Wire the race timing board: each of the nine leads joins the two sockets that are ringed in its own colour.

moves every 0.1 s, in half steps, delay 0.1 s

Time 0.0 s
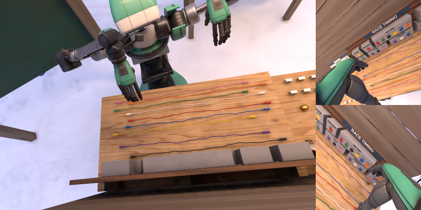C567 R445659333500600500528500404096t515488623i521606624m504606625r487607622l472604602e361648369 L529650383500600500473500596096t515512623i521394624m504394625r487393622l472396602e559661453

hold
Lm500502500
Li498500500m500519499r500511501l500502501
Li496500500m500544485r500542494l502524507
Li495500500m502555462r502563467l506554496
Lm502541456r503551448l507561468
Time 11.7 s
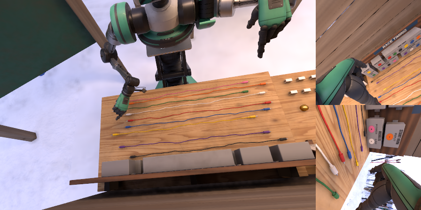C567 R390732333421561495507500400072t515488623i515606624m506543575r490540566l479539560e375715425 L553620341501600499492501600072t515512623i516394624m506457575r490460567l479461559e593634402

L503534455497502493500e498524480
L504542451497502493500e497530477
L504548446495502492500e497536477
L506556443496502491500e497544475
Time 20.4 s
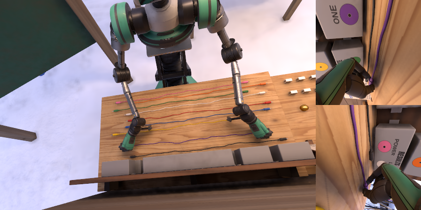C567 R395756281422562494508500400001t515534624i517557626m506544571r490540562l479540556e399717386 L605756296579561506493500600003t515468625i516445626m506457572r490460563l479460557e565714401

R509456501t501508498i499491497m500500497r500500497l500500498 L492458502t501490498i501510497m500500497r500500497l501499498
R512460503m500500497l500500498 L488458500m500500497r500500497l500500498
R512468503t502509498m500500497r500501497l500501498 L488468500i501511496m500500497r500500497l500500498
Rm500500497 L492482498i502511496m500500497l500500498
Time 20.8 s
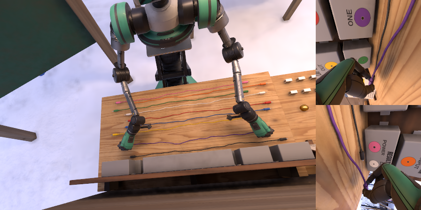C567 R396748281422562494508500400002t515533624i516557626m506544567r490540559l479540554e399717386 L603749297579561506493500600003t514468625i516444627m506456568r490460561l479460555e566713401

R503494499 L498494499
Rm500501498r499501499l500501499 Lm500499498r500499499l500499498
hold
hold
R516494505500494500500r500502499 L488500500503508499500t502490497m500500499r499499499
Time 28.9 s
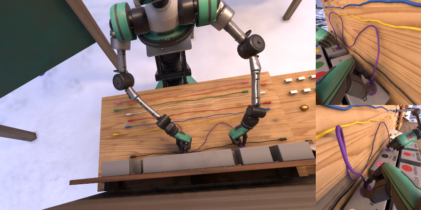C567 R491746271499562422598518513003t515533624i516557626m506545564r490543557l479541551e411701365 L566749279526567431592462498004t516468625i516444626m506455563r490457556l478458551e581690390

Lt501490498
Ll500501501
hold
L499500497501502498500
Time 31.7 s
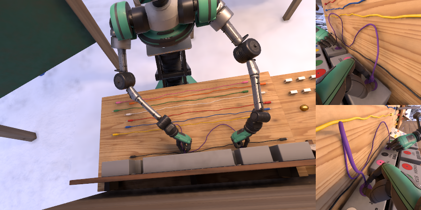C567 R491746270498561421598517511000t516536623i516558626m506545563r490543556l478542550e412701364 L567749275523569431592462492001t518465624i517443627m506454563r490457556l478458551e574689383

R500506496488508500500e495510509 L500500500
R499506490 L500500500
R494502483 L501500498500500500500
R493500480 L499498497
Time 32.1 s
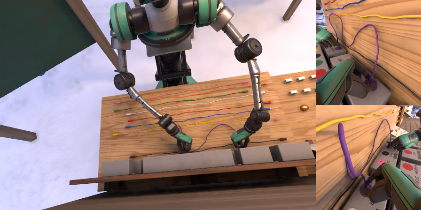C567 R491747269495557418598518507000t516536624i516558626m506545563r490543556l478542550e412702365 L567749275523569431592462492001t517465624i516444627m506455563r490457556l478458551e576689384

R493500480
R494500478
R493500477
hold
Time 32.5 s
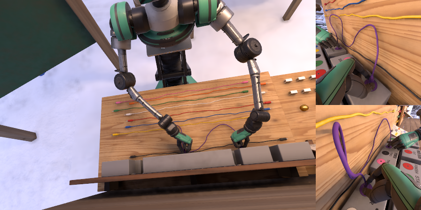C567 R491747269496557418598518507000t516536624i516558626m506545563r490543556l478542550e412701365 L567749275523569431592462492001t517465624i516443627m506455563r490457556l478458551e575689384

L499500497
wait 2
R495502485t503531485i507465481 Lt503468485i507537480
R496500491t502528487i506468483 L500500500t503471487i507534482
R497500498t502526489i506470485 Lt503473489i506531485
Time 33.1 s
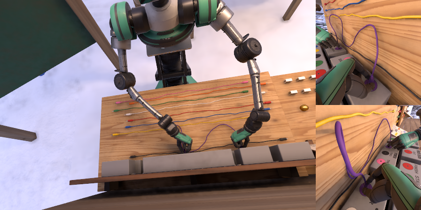C567 R491747269496557418598518507000t516536624i516558626m506545563r490543556l478542550e412701365 L567749275523569431592462492001t517465624i516443627m506455563r490457556l478458551e575689384

R499500502498502499500t502524490i505472487 Lt502475490i505530486
R499500502t502523491i505473488 Lt502476491i505528487
Rt503523491i505474488 Lt502477491
Rt502519493i504477491 Li504527488
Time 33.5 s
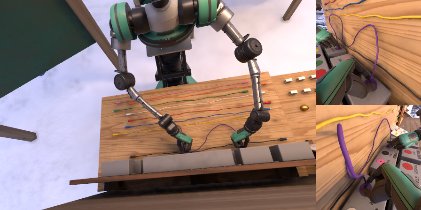C567 R491747269495557418598517506001t515535624i516558626m506545563r490543556l478542550e412702365 L567749275523569431592462492002t517466624i517443627m506455562r490457556l478458551e576689384

Rt502516494i503481492 L500500500t502478491i504526488
Rt502513496i502484495 Lt502483494i503520492
Rt501505499i501495499 Lt501494499i501507498
R499498497t500499500i500501500 L501500498t500501500i499500500
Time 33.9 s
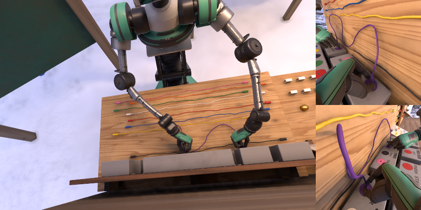C567 R491747269495557418598517506002t515535624i516558626m506545563r490543556l478542550e412702365 L567749275523569431592462492002t517466624i518443627m506455562r490457556l478458551e576689384

Lt499501500i496499500
R498500499t500498499i500501499 Lt500502500i499498500
R500500500t500498500i500502500 L498500499i499498499
R500500504t500498500i500502500 L498498503t500502500
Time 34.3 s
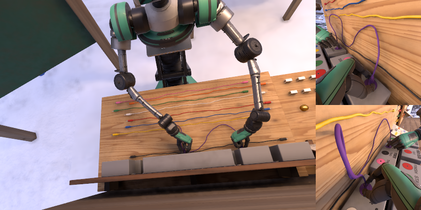C567 R491747269495557418598517506005t515533624i516560626m506545563r490543556l478542550e412702365 L567749275523569431592462492006t517468624i517441627m506455562r490457556l478458551e576689384

R499494525t500493500i499508499m500499504r500499504l500498503 L498496520t499507500i498491499m500502503r500501502l500501501e523494521
R497490552500502500500t500488500i499512499l500499503 L497492540499498502500t498513499i498487499m500500504r500502506l501502505
R496482577500508500500t500488500i499512499m500499508r500498507l501498506 L497488563497492505500t499513500i499487499m500501505r500501504l501501504
R493476594499514497500t500493501i500507500l500499503 L495484579494484506500t499507500m500502505r500503504l501502504
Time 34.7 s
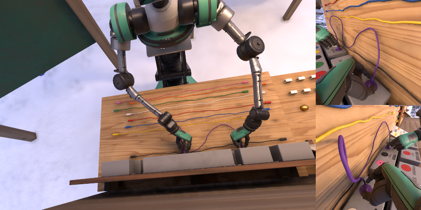C567 R490746274495557418598517506014t515526624i515567626m507544566r490542559l478541553e408705368 L566748278523569431592462493016t516475624i516433626m506456565r490458558l478459552e580689388

R480468595499520495500m500500506r500500503 L493480589492476509500t500501500m500501507r500502504l501502503
R461468584500522493500r500500502l500500502 L498476590491472511500m500500506
R429474544500524493500r500500502 L522476572490472513500l500500502
R404484501499526495500m500500501 L553478548490470513500r500500502
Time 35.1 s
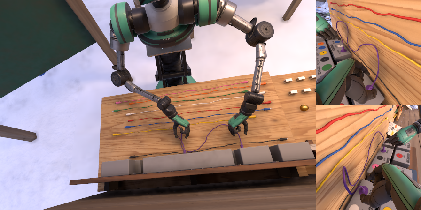C567 R486740292487557419599514494025t515519625i515574626m507543573r490541563l478540556e400713379 L566744296530566431594467509025t516481624i515426625m506457572r490461564l479462557e593685407

R392492470500526496500r500500502l500500502 L577486516490470513500t499500500l500500501
R394496460501526494500 L586494493488470512500r500499501l500500501
R397498455500526493500 L589500479489470510500r500499501l500500501
R398500453499528495500l501499501 L587500475489468510500
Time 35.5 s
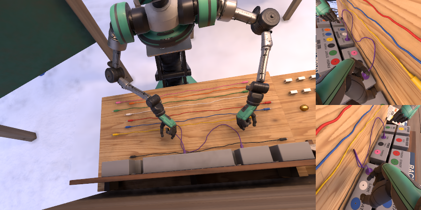C567 R465738289475558422597509476025t515519625i515574626m507543574r490541566l478540559e389712385 L580740301539564433592476531025t515481624i515425625m506456574r490461565l479462559e598679416

R398500453499528495500 L586500472488468512500
R396502452500526496500 L587502471488470512500
R397504450500524493500 L590506470489470510500
R400508449500524493500 L588510469489470510500
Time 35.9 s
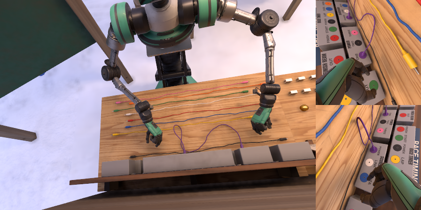C567 R443739280463559428591505458025t515519625i515574626m507543574r490541566l479539560e384710388 L598740295548562438584487552025t515481624i515425625m506456574r490460566l478461559e597681415

R402516453499522495500 L583516470490474508500e482522468
R407524456499520497500 L575524472491478507500
R425534465499516497500 L559530479492482505500
R446540473499512497500 L542534483495486504500
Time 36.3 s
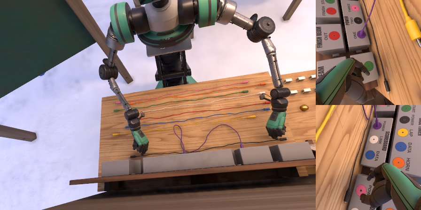C567 R422742271455561434583501444025t515519625i515574626m507543574r490541566l479539560e381708388 L616744290555562444574496568025t515481624i515425625m506456574r490460566l478461559e593686409

R464538483499508497500 L531530488496492502500
R474530489 L521522492
R486518496 L511512497
hold
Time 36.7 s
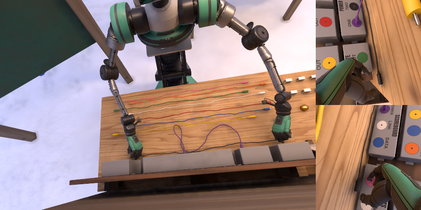C567 R413750266452562437579500439025t515519625i515574626m507543574r490541566l479539560e383709387 L623750287557562446569500572025t515481624i515425625m506456574r490460566l478461559e588692404

hold
L500500500
hold
hold
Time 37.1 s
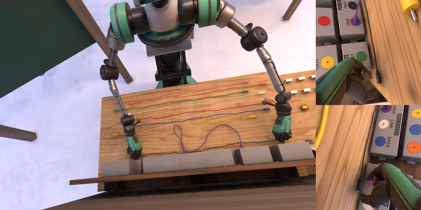C567 R413751266452561437580500439025t515519625i515574626m507543574r490541566l479539560e383709387 L624751287557562446569500572025t515481624i515425625m506456574r490460566l478461559e587693403

R499506497 L495508501
R498514496 L492518505
R498518496502500501500 L491526507
R498520499 L495524504
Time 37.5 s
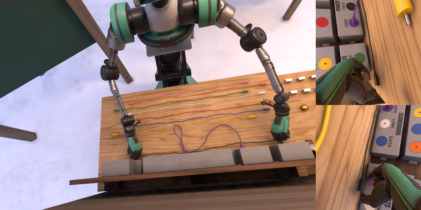C567 R412752266452561437580500439025t515519625i515574626m507543574r490541566l479539560e383709387 L623753288557562446569500572025t515481624i515425625m506456574r490460566l478461559e587694403

R500518500 L501520498
R498516503 L504514493
R499508513 L503508502
R498502527 L500504516
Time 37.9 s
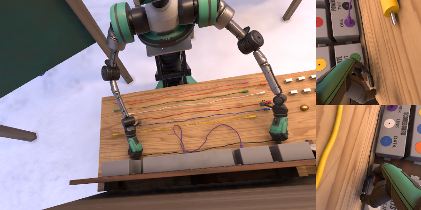C567 R412756266452562438579501439025t515519625i515574626m507543574r490541566l479539560e384710387 L623757287557562446569500572025t515481624i515425625m506456574r490460566l478461559e584696402

R497498533 L501500526
R496498535 L498500527
R498498534 L498500527
R498500531 L497500524
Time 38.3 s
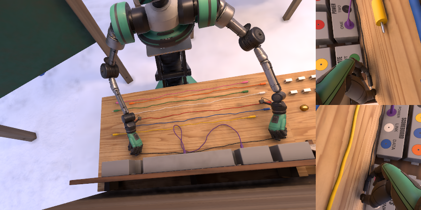C567 R412756273452562438580500439025t515519625i515574626m507543574r490541566l479539560e381711392 L623757292557561446569500572025t514481624i515425625m506456574r490460566l478461559e586696406

R498500520 L498500515
Lt501497500i500503500e493514508
Lt501493499i500507499m500500498r500500498l501499499e485526502
Lt501500500i499500500m500500501r499500500l501500500e480530502
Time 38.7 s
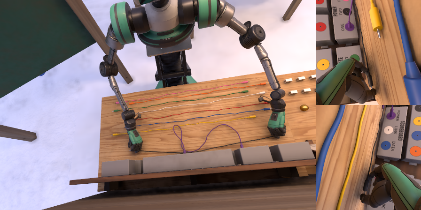C567 R411756276452562438579500439025t515519625i515575626m507543574r490541566l479539560e379712395 L623757295557561446569500572025t514480624i515426625m506456574r490460566l478461559e588696410

L498500499i500498500m500500501e478528501
R502496501500504500500t500506500i500499500 L500498500500496500500t501499501i500498501r500500501l500500501e483522501
R503488499500512500500 L500490500500488500500e499504506
R504482498500520500500t500506500 L500484500502480501500t501496500i500499500e508494510
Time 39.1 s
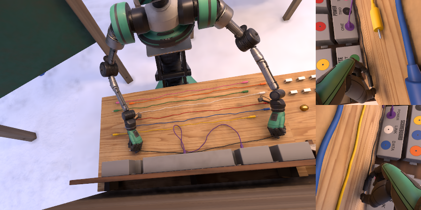C567 R411756276451562439578501438022t515522625i515574626m507543574r490541566l479539560e380712395 L623757295558562447568499574022t515478624i515426626m506456574r490460566l479461559e584702411

R502482497498528499500t500504499i500495499r500500499l500500499 L495484497500474500500t500499500i500502500
R504490498499532502500i500497500r500499500l500501500 L494490494500470500500t500495499i500507499m500500499r500500499l500500499
R502492497499534502500t500501500i500495500 L495490492500466500500t500497500i500505500m499500500r499500500l501500500
R501490494499536502500i500496500 L499490495500464500500t500498500i500505500m499500500r500500501l501500500
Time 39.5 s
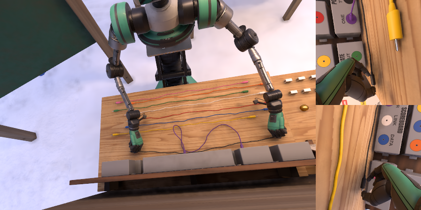C567 R412753276440562449565501424015t515527624i515571625m507543574r490540566l479539559e387717395 L622754294567562459553499585016t515474624i515430625m506456574r490460566l479461559e583704412

R503490495498538499500t500501500i500498500 L499490495500462500500t500498500i500503500m500500499r500499500
R505490496498538499500t501507499i501494499m500500499r500501498l500500498 L499492495500462500500t499500500i500502500m501500500r501500500l500500501
R503490495500538500500t500500499i500499500m500500501r500501500l500499500 L499490495500462500500t500498499i500503499r500500499l499500500
R501492494499538502500t500498500 L499490495501462498500t500501500i499500500m500500501r500501500
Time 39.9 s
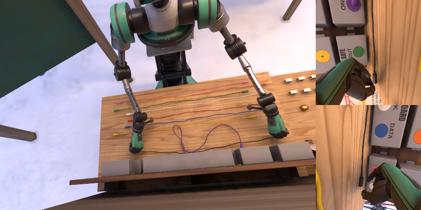C567 R412751276429562467542500409010t516530624i516566625m507543573r490540565l479540559e399720391 L623753294575562477529500596013t515472624i515433625m506457573r490460566l479461560e571713407

R501492494499538502500r500500501 L498490492501462498500
R503492495500538500500e547484460 L496492491501462498500l501500500
R504492493500538500500e538474453 L496492491501462498500
R503492490499538502500e532466447 L496492491501462498500
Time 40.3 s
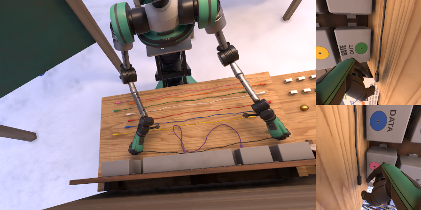C567 R412750275423562488516501401013t515527624i515567625m507543575r490540566l479539560e410719384 L623751294578562498502500600013t515473624i515433625m506457574r490460566l479461560e560715398

R502494489499538502500e533462445 L497492489500464500500
R502494489500534500500e537462450 L498490487500466500500
R500494493500522500500 L498492492501478498500
R502496497
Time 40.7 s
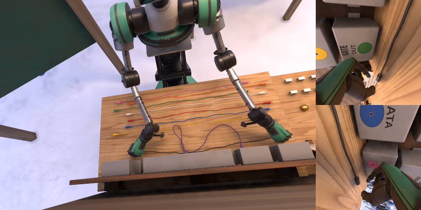C567 R412749274421561507491501400013t515527624i515567625m507543575r490540566l479539560e417711373 L622750292576562518478500597014t515473624i515433625m506457574r490460566l479461560e553711387

hold
L501498503500500500500
hold
hold
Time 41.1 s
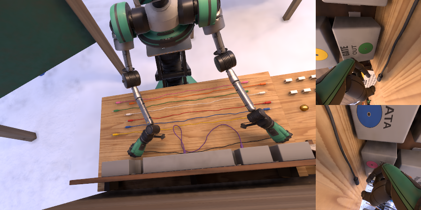C567 R413749274421561509490501401013t515527624i515567625m507543575r490540566l479539560e419710372 L622750293577561519476500597014t515473624i515433625m506457574r490460566l479461560e553709386

hold
hold
hold
R500508500500498500500t500501500i500499500 L502508501500504500500t500499500i500502500
R503518499498494499500t500506499i500495499m500500499r500500499l500501499 L504518500500508500500t500494499i501508498m500500499r500499499l500500499
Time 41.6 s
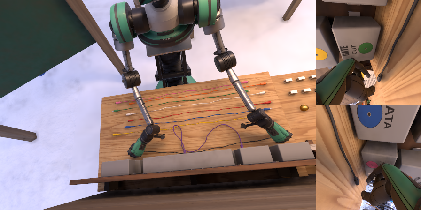C567 R413749274422561508490501401013t515527624i515567625m507543575r490540566l479539560e419710372 L622750293577561519476500597014t515473624i515433625m506457574r490460566l479461560e553709386

R503522499498490499500t500502500i500498500r499500500l500501500 L506526501500508500500t500499500i500502499m500499500r500499500l499500500
R503520499500490500500t500503499i500497499 L503524502500508500500t500493499i501507498m500500499r500499499l500500499
R500522500500494500500t501508498i501492498m500500498r500500498l501500498 L501524503t500501501i500498501m500500501r500500501l500500501
R500524500t500501500i500499500m499500500r501500500l501500500 L501524503t500497500i500503500m499500500r499500500l501500500
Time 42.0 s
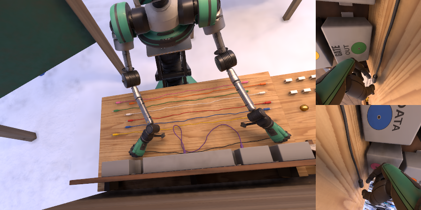C567 R413753273421562503496500400008t515531624i516564625m507543574r490540566l478540560e418711373 L623755293578561515482499598006t515468623i516439624m506456573r490459565l478461559e554710387

R501520498t500505499i500495499m500500499r500500498l500500499 L502518497t500503501i499496501m500500501r500500501
R502514497t500505499i501495499m500500497r500500497l500500497 L505512491t500499500
R501510498t500507498i501491498l500500497 L503504490t500496501
R500508500t501508498i501491497m500500497r500500497 L502504497t501495500
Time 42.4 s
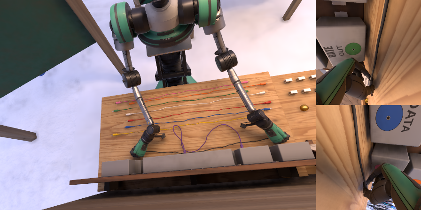C567 R413757273421562503496500400001t515536623i516560624m507543571r490540563l479539557e419711373 L624758292578561514482500598008t514469624i515436625m506457574r490459566l479461559e554709386

R499506502t502509498i501489497m500500497r500500497l501501498 Lt501494500
Rt503510497i502488496m500500497l501501498 Lt501493500
Rt503511497i502487496m500500497r500500497l501501498
Rt503512496i502486495m500500497r500501497l500500498 Lt501494500
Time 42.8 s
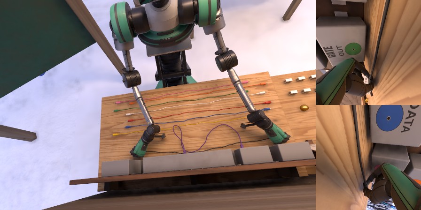C567 R413757273421562503496499400000t514537623i516559624m507543567r490540560l479540554e419711373 L624758292578561514482500598002t514463625i515436625m507457574r490459566l479461559e554708385

Rm500500497l500500498 Lt502496498i501502500
R499504502 L500502500t502490496i501509498m500500498r500500498l500500498
R498494503m500501498r499501498l500501499 L498494503t503485494i502515496m500500497r500500497
R498482503 L495484509t503484494i503516495m500500497l501500497
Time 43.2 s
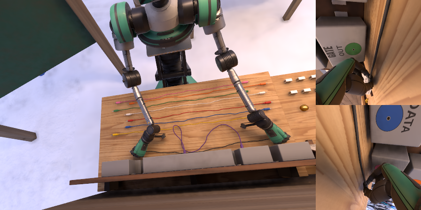C567 R413757273421562503496500400000t514537623i516559625m507544564r490541557l479540552e419711373 L624758292578561514482500598000t514460624i515436625m507456573r490459565l479461558e554708385

R501466505 L492468505t502487496i502514496m500500497r500500497
R507456509i502486495m500501499r500502499l500501499 L493456500t501492498i501508498m500500497r500500497l501499497
R511458513 L491454499t501494498i501506498m500500497
R512464514 L488460500m500500497r499500497l500500498
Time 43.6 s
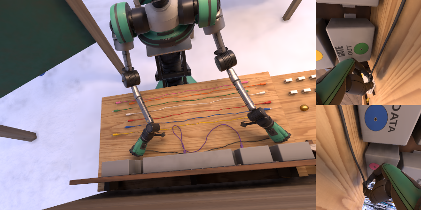C567 R414750274421562503496500400000t515537623i516559624m507545563r490543556l478542551e417712374 L622751292578561514482500598000t514461625i515437625m507456569r491460561l480460555e554710387

R508478510 L491476499m500500497l500500498
Lm500500497r500499497
Rt502513496 L500500500
Lm500499498l500499499
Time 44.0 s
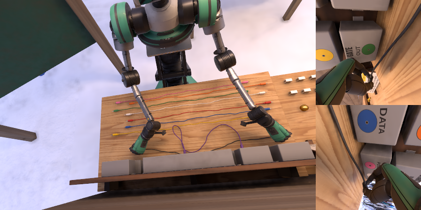C567 R415746276421562503496500400000t515537623i516558624m507545562r490543556l478542551e417713375 L621747292578561514482500598000t515461624i516437625m507456566r490459558l479460553e553711388

R501502498
R497512493 Lr499499499
R491524488t502509497i502491497
R488534486t502504499i501495499
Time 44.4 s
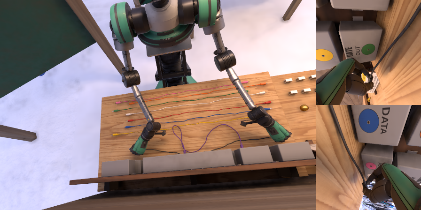C567 R415748275421562503496500400000t516537623i516558624m507545562r490543556l478542551e417712375 L621747292578561514482500598000t515461624i516437625m507455564r490458557l479459552e553711388

R490538489t501504499
R495532492m500500501r500500501l500499501
R498526496500498500500t500504499i500496499
R499516497t500502500i500499500m500500501r500499500l501500500
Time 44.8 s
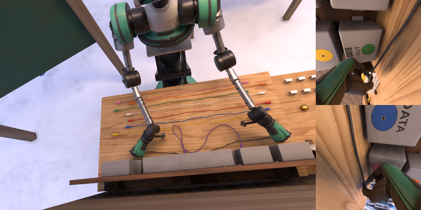C567 R413755273421562503496500400002t517536624i516559625m507545563r490543556l478542551e418711373 L621747292578561514482500598000t515461624i516437625m507455564r490458557l479459552e553711388

R500508500t500500499i500501500m500500499r500500499l500501499
Rt501499500i500501500m500500499
Rt501501500i500499500
R500496500t501500500i500499499
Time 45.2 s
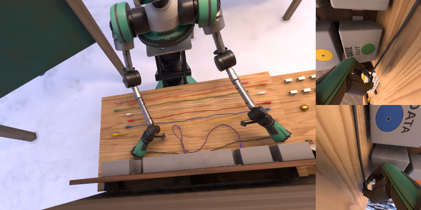C567 R413757273421562503497500400004t516535624i516561625m507545562r490543556l478542550e419711373 L621747292578561514482500598000t515461624i516437625m507455564r490458557l479459552e553711388

R500490500t500497500i500502499
R499484502t500492500i500506499m500499504r500499504l501498503
R499478502t499492500i500507500r500499503l501498505
R499480502t499495501i499504501m499499508r500498507l501498506
